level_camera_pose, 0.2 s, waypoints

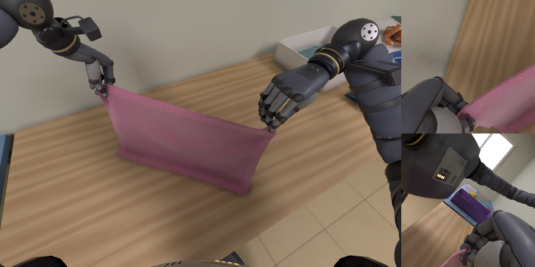R 162 297 249, -36 90 -24, -75 -43 -50, 0, tips 14 45 122, 19 58 125, 4 49 122, -13 51 122, -28 53 109. L -258 317 377, -9 96 -28, -28 -29 -92, 0, tips 14 -47 122, 18 -57 126, 3 -55 125, -12 -49 121, -28 -51 109. Base. Head 0 53. Camera 1375, 0 80 61, 100 0 0
R541574312464590476425457450000t500500500i500500500m500500500r500500500l500500500 L436579344491596472472471408000t500500500i500500500m500500500r500500500l500500500 B500500500 E500500

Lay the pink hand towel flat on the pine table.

R544583328464590476425456451000t505524487i500483493m500499500l500501500 L439587359491596473472471408000t505479489i502521491m502507497 E500501
